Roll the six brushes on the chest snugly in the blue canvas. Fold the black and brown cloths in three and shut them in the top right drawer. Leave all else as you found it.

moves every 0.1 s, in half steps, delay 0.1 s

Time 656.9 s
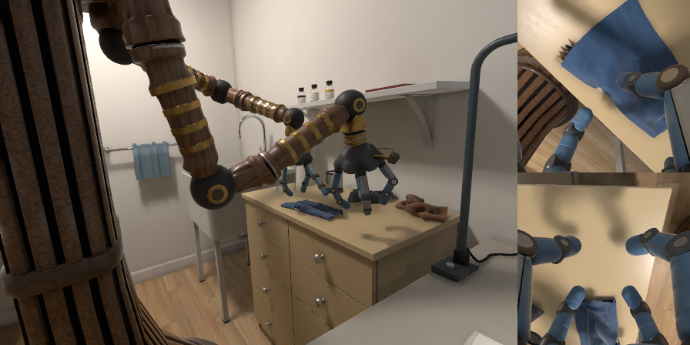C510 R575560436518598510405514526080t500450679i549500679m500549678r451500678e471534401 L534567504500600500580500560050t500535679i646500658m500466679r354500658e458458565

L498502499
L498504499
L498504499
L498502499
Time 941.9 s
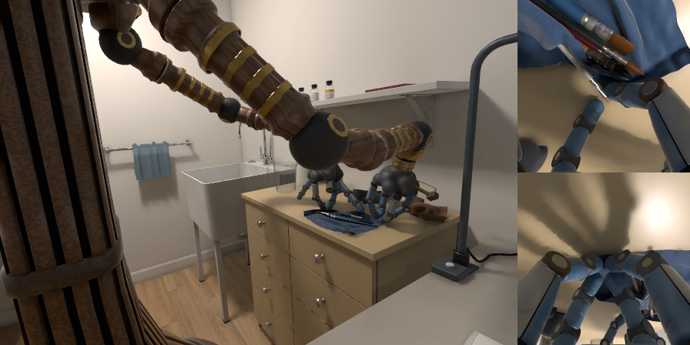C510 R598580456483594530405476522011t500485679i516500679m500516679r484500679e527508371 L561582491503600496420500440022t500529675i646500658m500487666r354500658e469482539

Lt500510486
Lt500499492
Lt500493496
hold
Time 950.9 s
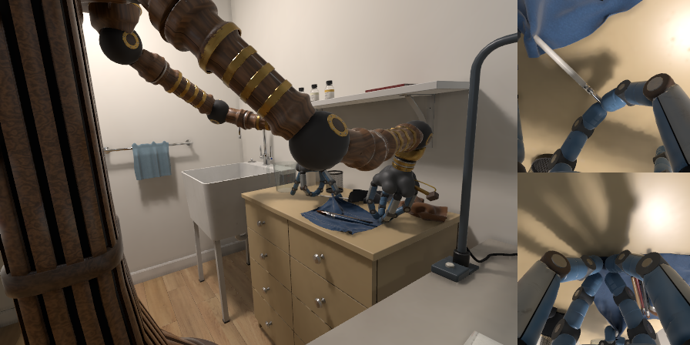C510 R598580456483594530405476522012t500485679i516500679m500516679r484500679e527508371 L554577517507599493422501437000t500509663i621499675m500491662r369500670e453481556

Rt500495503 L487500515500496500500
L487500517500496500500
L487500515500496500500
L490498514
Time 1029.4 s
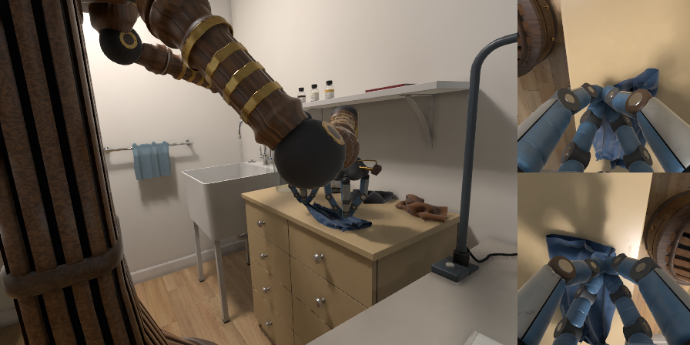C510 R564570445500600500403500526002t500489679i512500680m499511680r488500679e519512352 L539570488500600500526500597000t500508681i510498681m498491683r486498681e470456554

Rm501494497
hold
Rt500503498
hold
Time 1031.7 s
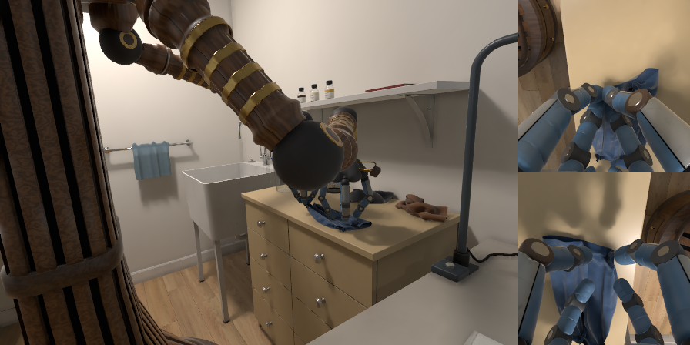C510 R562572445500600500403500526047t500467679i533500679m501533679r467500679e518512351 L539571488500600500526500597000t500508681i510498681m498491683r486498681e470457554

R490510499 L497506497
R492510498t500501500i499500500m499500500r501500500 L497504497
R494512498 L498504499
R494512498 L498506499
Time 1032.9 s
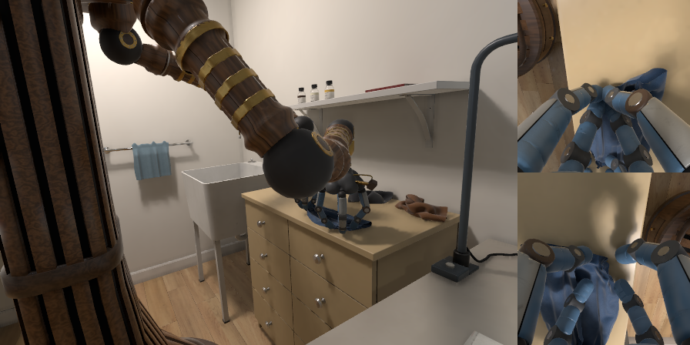C510 R561581444500600500403500526046t500467679i533500679m500533679r467500679e514515351 L540575486500600500526500597000t500508681i510498681m498491683r486498681e471460552

R498506499
R498504501 L498500501
R498506501
Rt500499500 L498500501
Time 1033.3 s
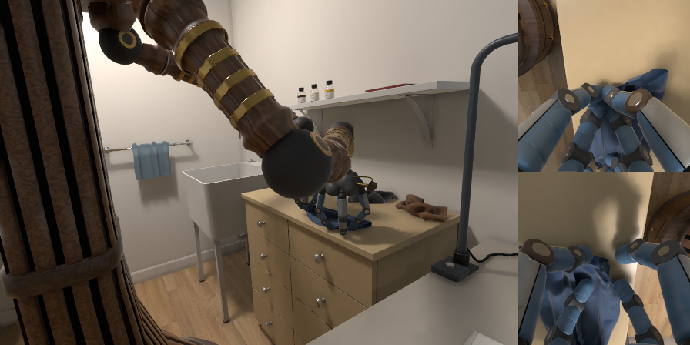C510 R561581444501600500403501526046t500468679i533500679m500533679r468500679e514515351 L539576486500600500526500597000t500508681i510498681m498491683r486498681e471459551

Rr499500500
L498500499
hold
Rm501500500
Ri499500500m501499500
Rt500504500i495500500m500495500r504500500
R498504501
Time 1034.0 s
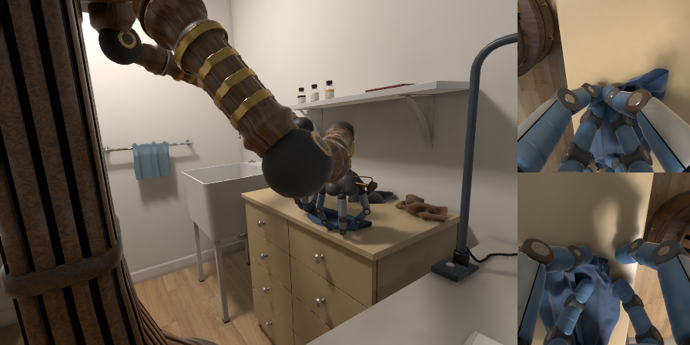C510 R561581444500600500403500526045t500468679i533500679m500533679r468500678e514515351 L539576486500600500526500597000t500508681i510498681m498491683r486498681e472460551

Rt500504500i495500500m500495500r504500500
R499504504t500504500i495500500m500495500r504500500
Rt500504500i495500500m500495500r504500500
R499504504t500504500i495500500m500495500r504500500
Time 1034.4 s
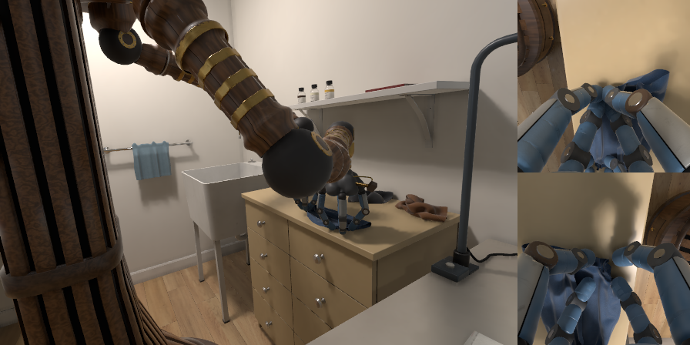C510 R561581445500600500403500526033t500474678i527500679m500526679r473500678e514515351 L539576486500600500526500597000t500508681i510498681m498491683r486498681e471460551

Rt500504500i495500500m500495500r504500500
Ri495500500m500495500r504500500
R499504502t500503500i495500500m500495500r504500500
R499504504t500503500i495500500m500495500r504500500
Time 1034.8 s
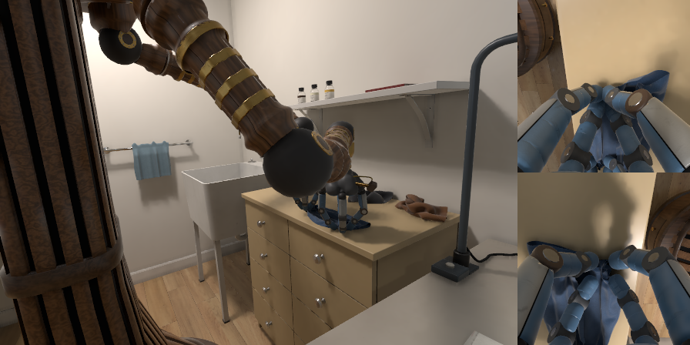C510 R561581445500600500403500526021t500479678i520500679m501520679r478500678e514515352 L539576486500600500526500597000t500508681i510498681m498491683r486498681e471460551

Rt500503500i495500500m499496500r504500500
R499502502t500503500i495500500m499496500r504500500
R499502502t500503500i495500500m499496500r504500500
R499502504t500503501i495500500m500496500r504500500
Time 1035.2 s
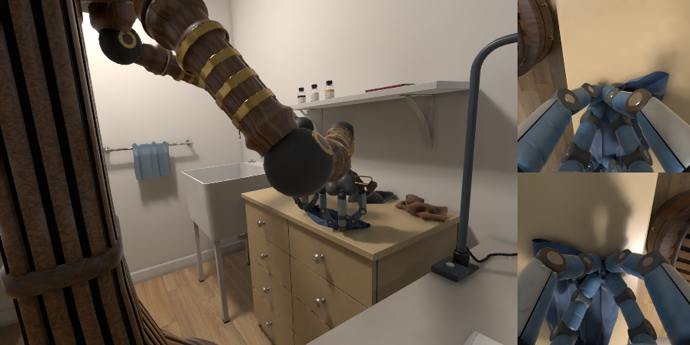C510 R561581446500600500403500526013t500483678i514500679m501515679r482500678e515515352 L539576486500600500526500597000t500508681i510498681m498491683r486498681e471460551

Rt500503501i495500500m499495500r504500500
R498500499t500504500i495500500m499495500r504500500
Rt500505500i494500500m499495500r505500500
Rt500506500i493500501m500493500r506500500
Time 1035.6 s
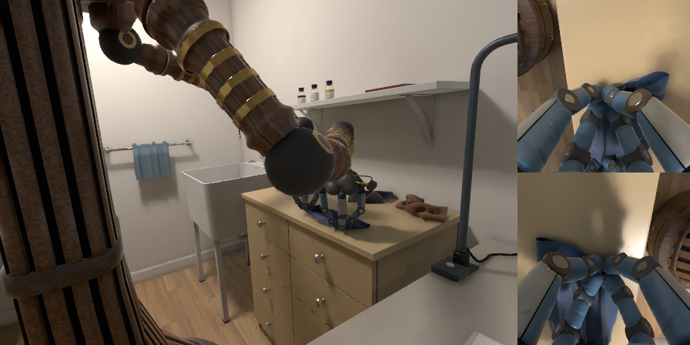C510 R561581446500600500403500526008t500485679i512500680m500512680r485500679e515515352 L539576486500600500526500597000t500508681i510498681m498491683r486498681e471460551

Rt500506499i491500500m500492500r507500499
Rt500504498i498500497m500490499
Rt500506497i492500497m500490496r508501496
Rt500510495i486500494m500487492r513502493
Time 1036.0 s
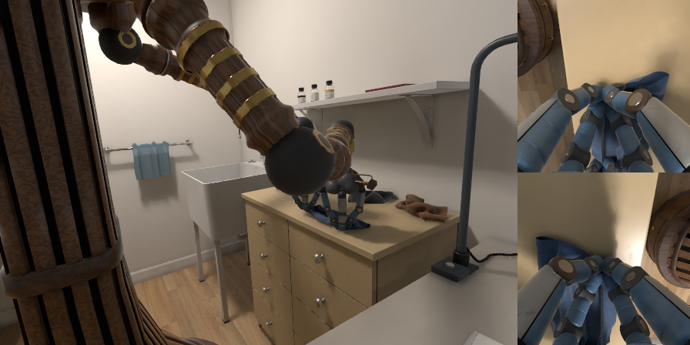C510 R561580446500600500403500526003t500487680i511499682m500509683r485497682e515514352 L539576486500600500526500597000t500508681i510498681m498491683r486498681e471460551

Rt500512494i480501491m500484489r517503490
Ri480501490m500482489r518502490
R498504501 L498498501
R498500501i481500490 L498496501
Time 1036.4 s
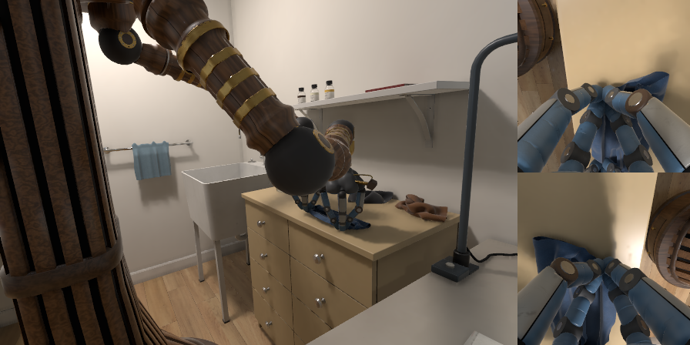C510 R561580446500600500403500526000t500491679i509500683m500511682r486498681e515514353 L539576486500600500526500597000t500508681i510498681m498491683r486498681e471460551

R498494501 L498494501
R498488501 L498494501
R499482502 L496494501
R499480502t500508495 L496494501
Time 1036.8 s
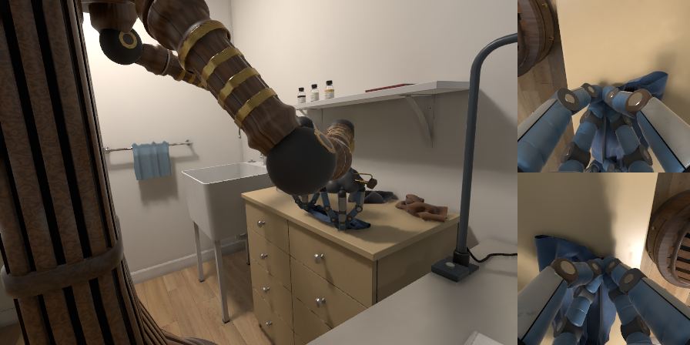C510 R561579446500600500403500526000t500492679i510500684m501511682r487498681e516514352 L539575487500600500526500597000t500508681i510498681m498491683r486498681e471459552

R498480501 L496494501
R498482501 L498494501
R499486502 L498494501
R499490502
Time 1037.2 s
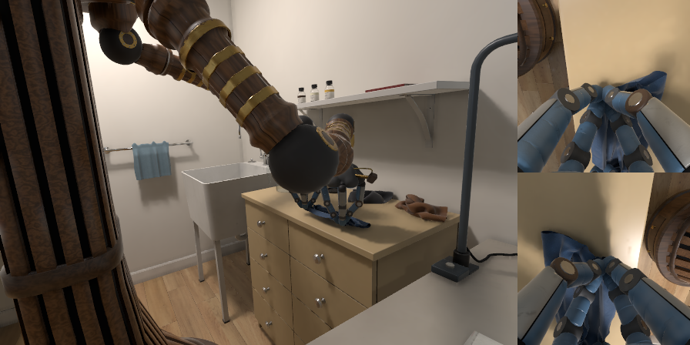C510 R562575447500600500403500526000t500492678i510500684m501511682r487498681e517513352 L539574487500600500526500597000t500508681i510498681m498491683r486498681e471459552

R498492499
hold
R498498499
hold
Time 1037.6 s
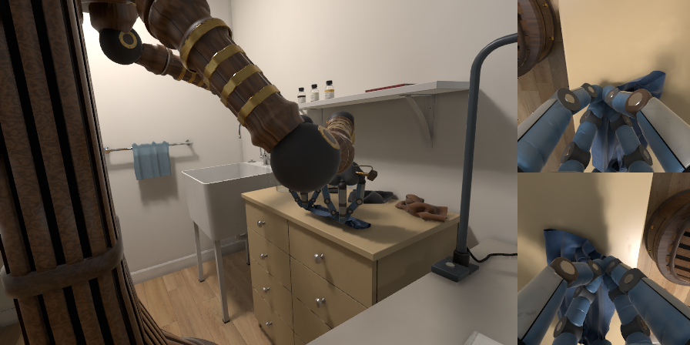C510 R562574447500600500403500526000t500492678i510500684m501511682r487498681e517513352 L539574487500600500526500597000t500508681i510498681m498491683r486498681e471458552

hold
hold
hold
R498496501 L498496501
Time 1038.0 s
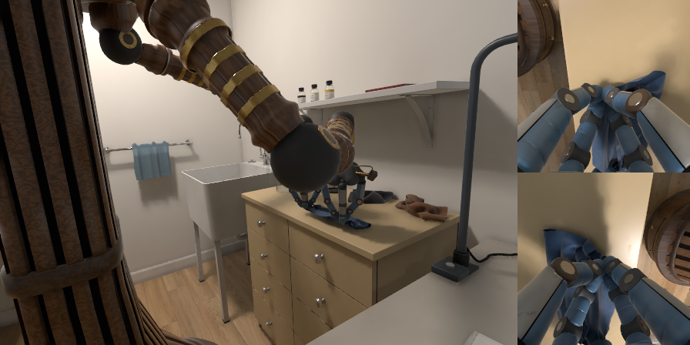C510 R562574447500600500403500526000t500492678i510500684m501511682r487498681e517513352 L539574487500600500526500597000t500508681i510498681m498491683r486498681e471459552

R498492501 L498492501
R498490499 L498488501
R500488500 L499486502
R501486502 L501486502
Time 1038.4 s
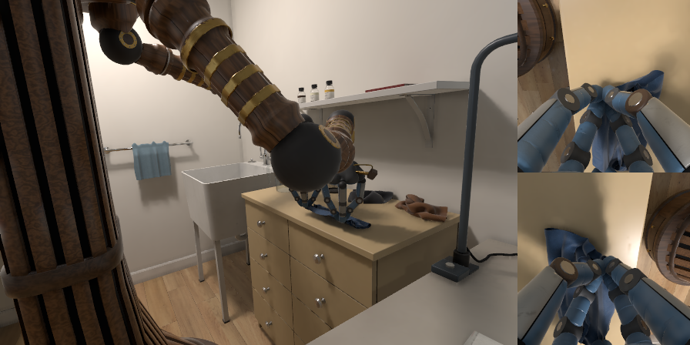C510 R562573447500600500403500526000t500492678i510500684m501511682r487498681e518513352 L539572487500600500526500597000t500508681i510498681m498491683r486498681e471457553

R501484504 L501486502
R501484502 L501486502
R501486502 L503486503
R503486505 L503486503
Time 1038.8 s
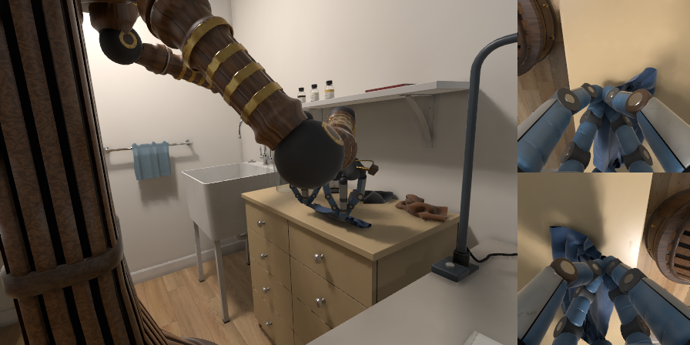C510 R563570447500600500403500526000t500492678i510500684m501511682r487498681e519512353 L540570487500600500526500597000t500508681i510498681m498491683r486498681e471456553

R505486506 L505486506
R505486504 L505486506
R505486504 L507486506e507490496
R505488504 L507488504
